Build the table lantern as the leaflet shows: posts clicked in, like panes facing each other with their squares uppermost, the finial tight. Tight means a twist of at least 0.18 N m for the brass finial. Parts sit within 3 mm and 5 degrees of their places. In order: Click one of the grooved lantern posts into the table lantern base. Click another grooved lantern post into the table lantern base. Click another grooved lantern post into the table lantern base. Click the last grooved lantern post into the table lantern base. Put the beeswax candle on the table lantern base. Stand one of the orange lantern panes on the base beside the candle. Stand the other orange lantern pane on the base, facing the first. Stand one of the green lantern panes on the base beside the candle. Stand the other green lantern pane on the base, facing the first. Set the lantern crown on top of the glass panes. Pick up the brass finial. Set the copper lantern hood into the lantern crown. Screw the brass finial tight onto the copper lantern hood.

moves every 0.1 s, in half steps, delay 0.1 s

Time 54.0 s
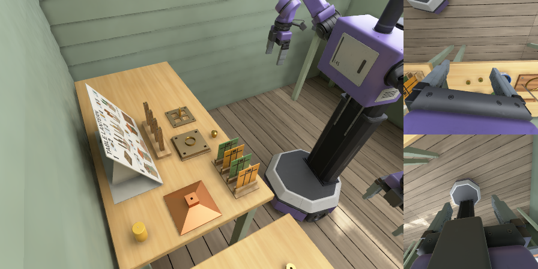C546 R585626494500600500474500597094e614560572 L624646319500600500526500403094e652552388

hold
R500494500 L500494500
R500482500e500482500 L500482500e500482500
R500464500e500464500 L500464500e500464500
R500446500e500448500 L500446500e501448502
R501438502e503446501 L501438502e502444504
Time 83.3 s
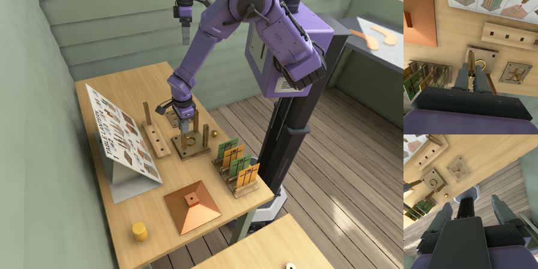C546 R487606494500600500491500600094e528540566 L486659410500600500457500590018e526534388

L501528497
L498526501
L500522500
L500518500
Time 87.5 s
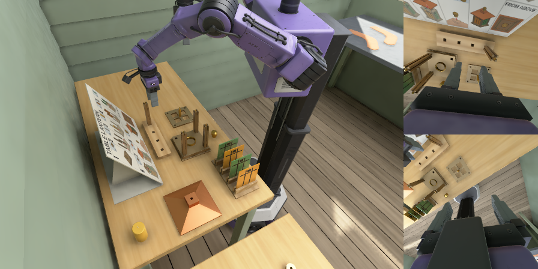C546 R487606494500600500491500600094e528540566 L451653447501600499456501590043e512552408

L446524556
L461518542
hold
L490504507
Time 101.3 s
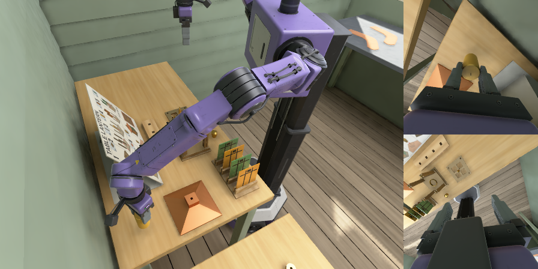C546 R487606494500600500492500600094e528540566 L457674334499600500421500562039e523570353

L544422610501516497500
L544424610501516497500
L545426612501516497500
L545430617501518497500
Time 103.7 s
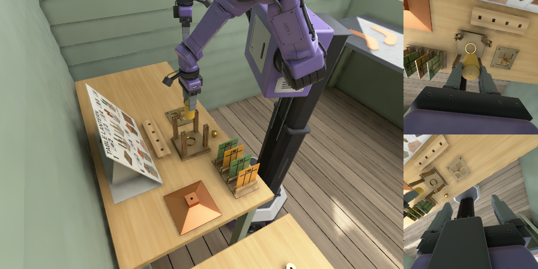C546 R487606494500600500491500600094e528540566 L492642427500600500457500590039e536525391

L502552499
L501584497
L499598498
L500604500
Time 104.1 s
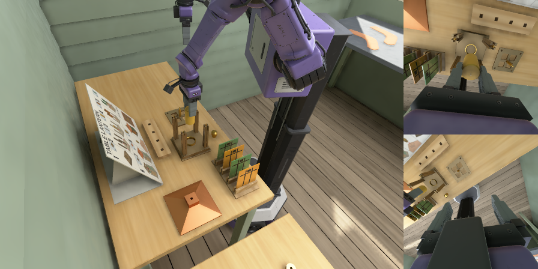C546 R487605494500600500492500600094e528540566 L492652427500600500457500590039e531528394

L501600502
L502590499
L500576500
L500562500
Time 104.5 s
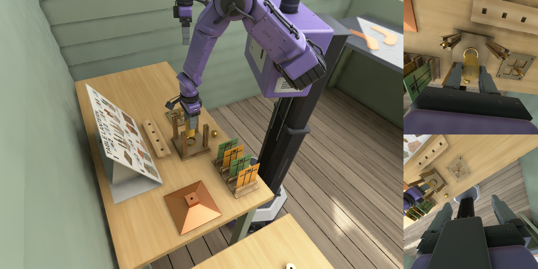C546 R487606494500600500491500600094e528540566 L492669427500600500457500590039e521538401

L500548500
L500536500
L500526500500500500500
L500522500
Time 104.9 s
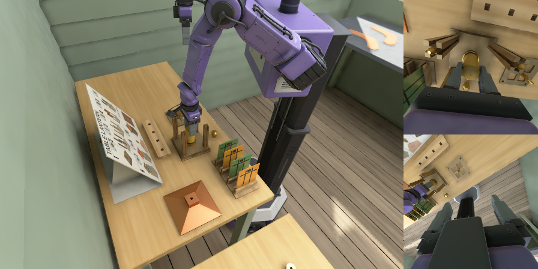C546 R487606494500600500491500600094e528540566 L492678427500600500457500590039e516545406

L502520499
hold
L500506500
hold
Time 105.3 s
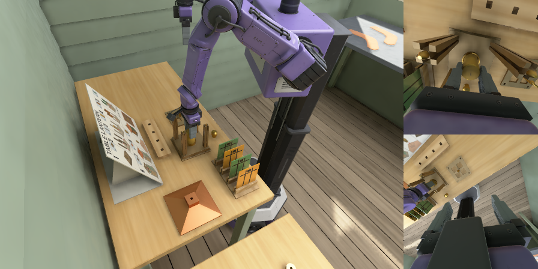C546 R487606494500600500491500600094e528540566 L492681427500600500457500590039e514547407

hold
hold
L500502500500500500515
hold
hold
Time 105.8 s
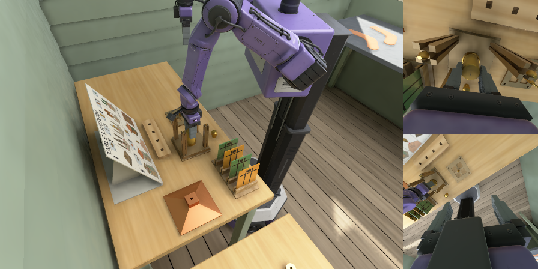C546 R487606494500600500491500600094e528540566 L492681427500600500457500590041e514548407

hold
L500492500
L500466500
L500432500
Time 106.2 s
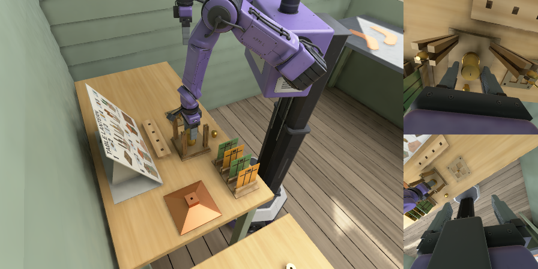C546 R487606494500600500491500600094e528540566 L492681427500600500457500590054e514548407

L500410500
L500402496e551434459
L503404480
L504408461
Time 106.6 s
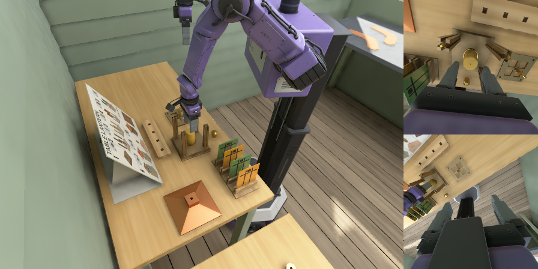C546 R487606494500600500491500600094e528540566 L492668427500600500457500590054e521538402

L507420446
L508432439
L506448440
L505460447
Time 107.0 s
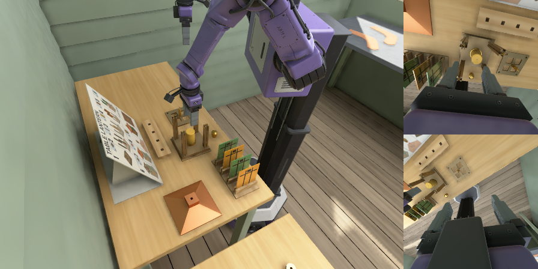C546 R487606494500600500491500600094e528540566 L493653419500600500457500590054e531529391

L504476466
hold
hold
hold
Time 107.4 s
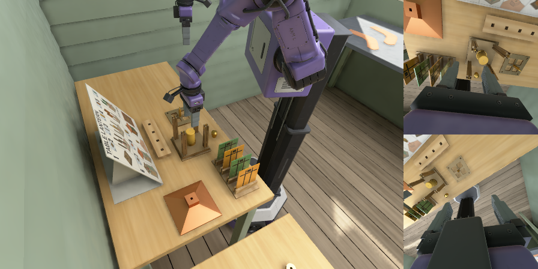C546 R487605494500600500491500600094e528540566 L494648412500600500457500590054e537526383

hold
B499500501
B491500510
B476499527
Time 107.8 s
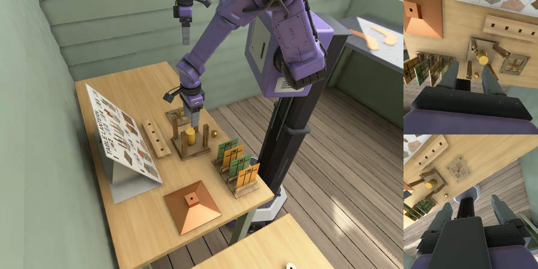C546 R487606494500600500491500600094e528540566 L494648412500600500457500590054e537526384

B460498546
R513494495 L512494496 B449497557
B447497559
L508496498 B452498553
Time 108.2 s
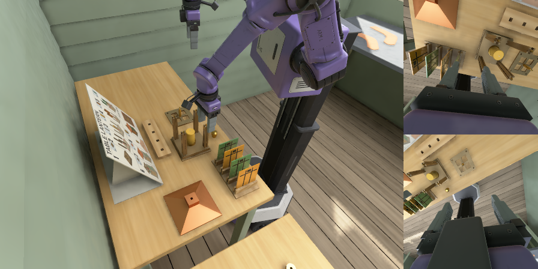C546 R496606485500600500481500598094e531540561 L513648404501600500448500585054e559526380

B465499538
R487506505 L488504504 B482500518
hold
R488506502 L487504500
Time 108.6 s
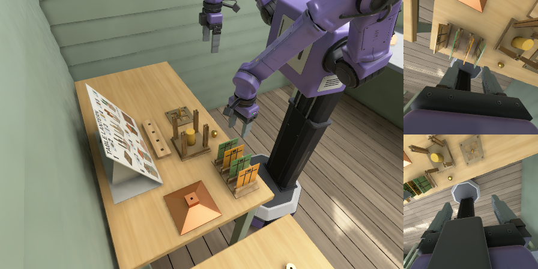C546 R512605476499600500470500595094e535540555 L537647398499600500438500579054e584526380

hold
hold
hold
hold
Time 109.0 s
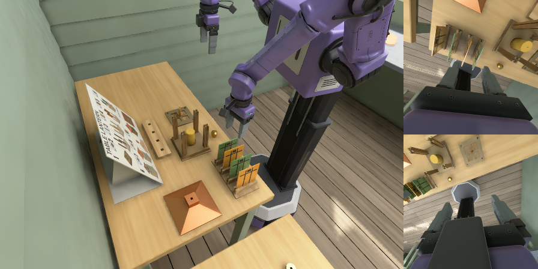C546 R510606476500600500470500595094e535540556 L534648398500600500439500579054e583526380

hold
hold
hold
R502498499
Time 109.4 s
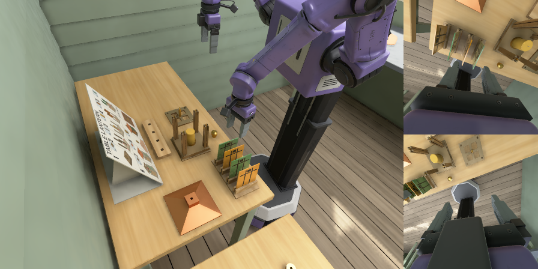C546 R510606477500600500470500595094e535540556 L535647398500600500439500579054e583526380

hold
L502502499500502500500
L503528489500512500500
R498502501 L504558478500524500478
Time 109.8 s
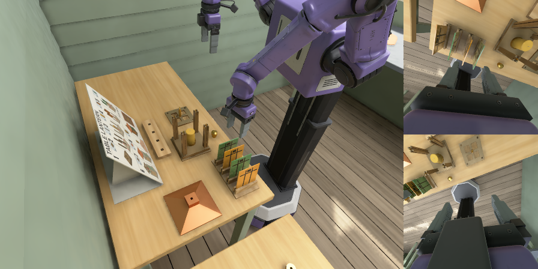C546 R510605477500600500470500595094e535540556 L535647398500600500439500579054e583526380

L507576471500530500500
L507572471501530502500
L506548481501522502500
L504522491
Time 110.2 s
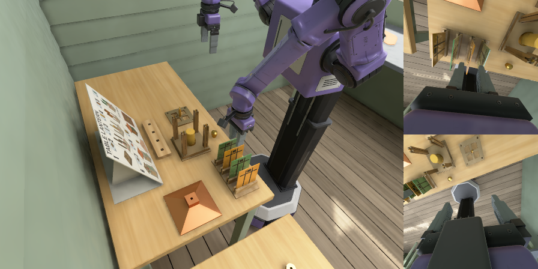C546 R510606477500600500470500595094e535540556 L536658394500600500452500587032e577532377

hold
hold
hold
L500526500
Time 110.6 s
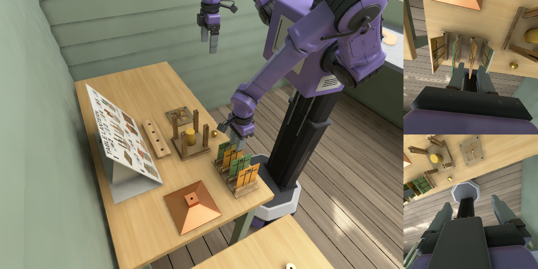C546 R510606477500600500470500595094e535540556 L536661393500600500456500590032e575534376

L500550500
L500560500
L498548501
L500526500498500501500
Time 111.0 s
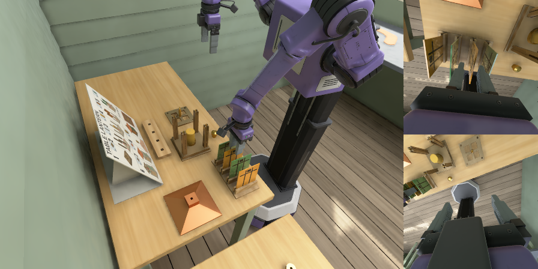C546 R510606477500600500470500595094e535540556 L536668393500600500456500590032e570537378

hold
hold
L500500500500500500468
hold
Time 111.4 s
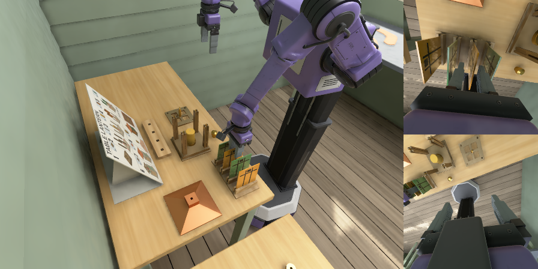C546 R510606477500600500470500595094e535540556 L536671393500600500456500590032e567539380

hold
hold
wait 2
L500460500
L500422500500498500500
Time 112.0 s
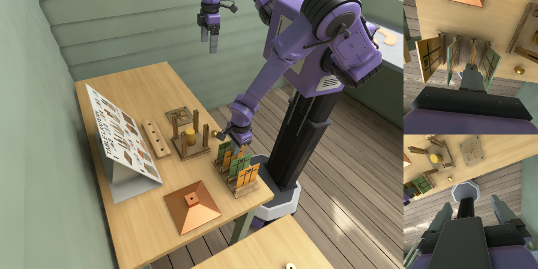C546 R510606477500600500470500595094e535540556 L536671393500600500456500590002e567539379

L496396502500484500500
L496400505500470500500
L489406508500458500500
L483412511500454500500
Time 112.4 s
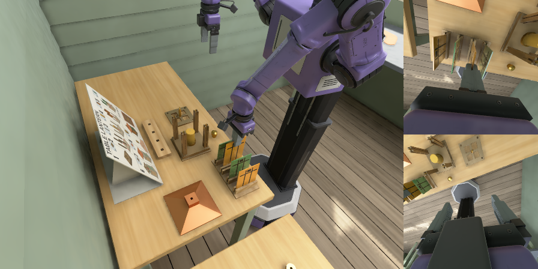C546 R510606477500600500470500595094e535540556 L536657393499600500449500586002e578531377

L479414511501452497500
L475418513501452497500
L467422518502454499500
L456430524500454500500
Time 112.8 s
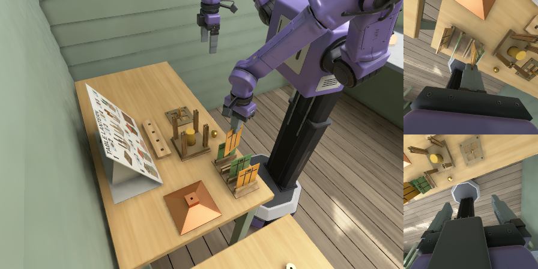C546 R510606477500600500470500595094e535540556 L532642395500600500427500568002e587524379

L444442531500454500500
L435454535500452500500
L427468537500452500500
L425474538500454500500
